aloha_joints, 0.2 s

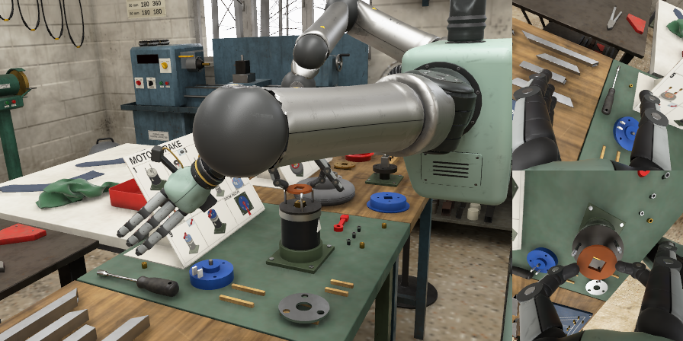R joints 119 12 -105 120 -68 20 -13, 392 0 181, 1 0 -100, -86 -51 -1, 50, tips 0 -35 132, 23 91 139, 0 33 133, -23 91 139. L joints 106 72 -105 136 -70 -47 -102, 553 338 204, 77 16 -62, 29 -95 12, 126, tips 0 76 145, 23 -74 147, 0 -74 147, -23 -74 147. Torso joints 717. Base. Camera -50 987 543, 47 -84 -28, -88 -48 -5
[1.842, 1.248, -1.839, 2.379, -1.217, -0.824, -1.784, 1.00, 0.000, 0.076, 0.145, 0.023, -0.074, 0.147, 0.000, -0.074, 0.147, -0.023, -0.074, 0.147, 2.079, 0.213, -1.828, 2.088, -1.195, 0.347, -0.224, 0.40, 0.000, -0.035, 0.132, 0.023, 0.091, 0.139, 0.000, 0.033, 0.133, -0.023, 0.091, 0.139, 0.717, 0.000, 0.000, 0.000]

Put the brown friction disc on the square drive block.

[1.842, 1.248, -1.839, 2.379, -1.217, -0.824, -1.784, 1.00, 0.000, 0.076, 0.145, 0.023, -0.074, 0.147, 0.000, -0.074, 0.147, -0.023, -0.074, 0.147, 2.048, 0.204, -1.850, 2.089, -1.183, 0.306, -0.221, 0.27, 0.000, -0.032, 0.131, 0.023, 0.092, 0.138, 0.000, 0.027, 0.131, -0.023, 0.092, 0.139, 0.717, 0.000, 0.000, 0.000]
